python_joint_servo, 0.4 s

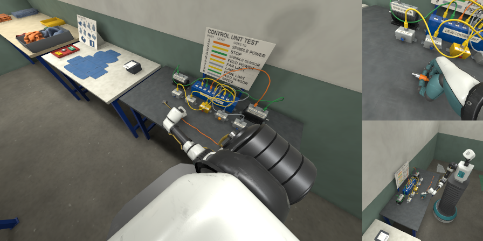R joints 8 7 77 -27 -61 97, 496 -367 14, 39 11 -91, 18 -98 -5, 3, tips 18 34 106, 18 59 107, 7 46 62, -10 43 55, -22 42 50. Torso joints 438. Base. Head -39 55. Camera 47 -49 730, 44 -36 -82, -63 -77 0
arm.servo_j([0.145, 0.126, 1.350, -0.473, -1.062, 1.694])
arm.gripper.move(0.003)
arm.move_thumb(0.018, 0.034, 0.106)
arm.move_index(0.018, 0.059, 0.107)
arm.move_middle(0.007, 0.046, 0.062)
arm.move_ring(-0.010, 0.043, 0.055)
arm.move_little(-0.022, 0.042, 0.050)
torso.move(0.438)
base.move(0.000, 0.000, 0.000)
head.move(-0.686, 0.959)

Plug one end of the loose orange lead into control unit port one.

arm.servo_j([0.137, 0.129, 1.375, -0.466, -1.077, 1.686])
arm.gripper.move(0.000)
arm.move_thumb(0.020, 0.044, 0.101)
arm.move_index(0.020, 0.049, 0.102)
arm.move_middle(0.007, 0.045, 0.061)
arm.move_ring(-0.010, 0.044, 0.055)
